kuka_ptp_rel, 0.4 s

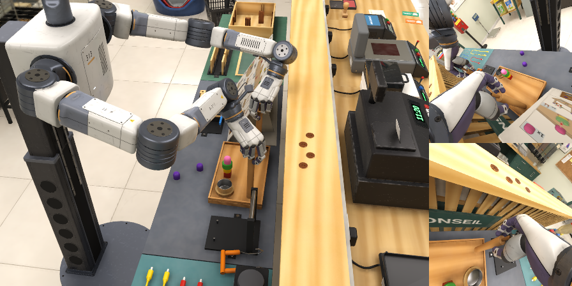R joints 80 19 -93 91 45 -95 108, 601 -64 999, 0 0 -100, 82 -57 0, 25, tips 15 27 124, 24 67 125, 6 67 125, -10 40 64, -21 40 57. L joints 72 24 -67 49 103 -97 -99, 611 166 999, 0 0 -100, 54 84 1, 25, tips 15 -27 124, 23 -67 125, 6 -67 125, -10 -39 63, -22 -40 57. Torso joints 794. Camera 659 -1074 1887, -13 76 -64, 99 15 -2

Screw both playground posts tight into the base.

R: PTP_REL {A1 2.80, A2 11.89, A3 -3.74, A4 6.83, A5 2.87, A6 31.04, A7 -37.61}
R: GRIP(25.1)
R: SET_little({little_x -0.2, little_y -1.0, little_z 0.8})
L: PTP_REL {A1 -6.33, A2 14.53, A3 0.82, A4 26.19, A5 -7.83, A6 28.07, A7 47.48}
L: GRIP(25.6)
L: SET_ring({ring_x 0.1, ring_y 0.4, ring_z 2.2})
L: SET_little({little_x 1.0, little_y 0.3, little_z 1.4})
